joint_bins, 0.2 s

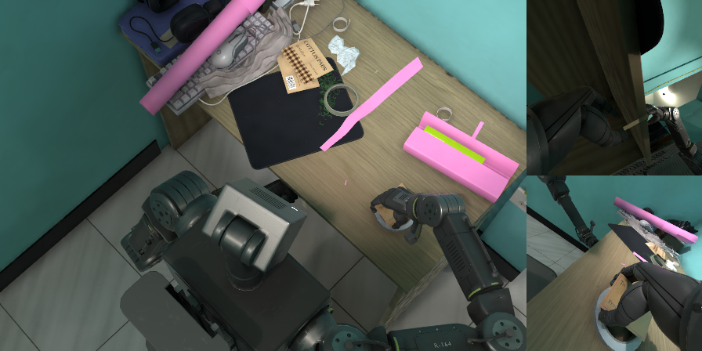R joints 73 42 -89 105 101 -53 -32, 429 -48 776, -14 2 -99, 4 100 1, 38, tips 13 12 105, 20 70 105, 5 55 105, -8 34 51, -18 34 46. L joints -22 16 -2 82 148 -67 -32, 332 156 692, 7 -91 42, -100 -7 0, 15, tips 12 -20 105, 13 -59 105, 6 -37 62, -8 -34 55, -18 -32 50. Torso joints 604. Camera -138 -296 2359, 25 31 -92, 71 -70 -4

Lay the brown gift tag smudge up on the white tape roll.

128 128 128 128 128 128 128 134 128 127 128 128 129 128 128 129 128 128 128 128 128 128 128 126 125 129 133 124 131 130 49 128 128 128 128 128 128 128 128 128 128 128 128 128 128 128 128
